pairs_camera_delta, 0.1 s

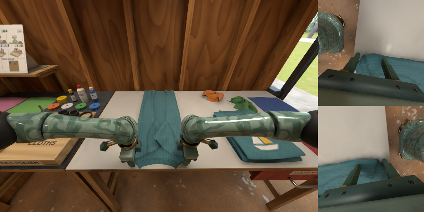R 116 223 514, -1 72 69, 0 69 -72, 64. L -115 227 509, 1 73 69, -1 -69 73, 63. Base. Head 0 35. Camera 1318, 0 -81 -58

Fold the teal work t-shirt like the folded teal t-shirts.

R: position x=+0 y=+3 z=+5 grip=-8 | L: position x=+0 y=+6 z=+7 rotation rx=+0.1 ry=+0.0 rz=-0.1 grip=-7 | base forward=+0 left=+0 turn_left=+0.0
